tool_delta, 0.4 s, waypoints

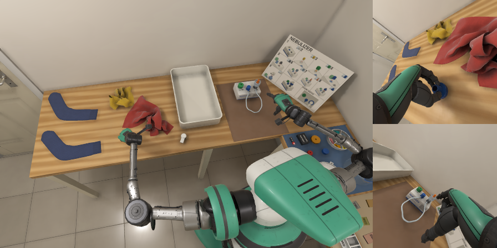R 484 963 652, -7 89 44, -33 -44 84, 72, tips 15 -12 123, 15 106 124, 6 44 74, -10 40 66, -21 39 59. L -298 1102 491, 0 100 -1, 69 -1 -73, 15, tips 16 -30 124, 24 -60 125, 6 -61 125, -10 -40 65, -21 -39 59. Base. Camera 1997, 1 88 48, 100 -1 0

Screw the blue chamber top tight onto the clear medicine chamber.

R502499499500500500501t500500500i500500500m500500500r500500499l500500500 L506502438512500490485t502482495i498510497m500510496r500500496l501499496 B500500500
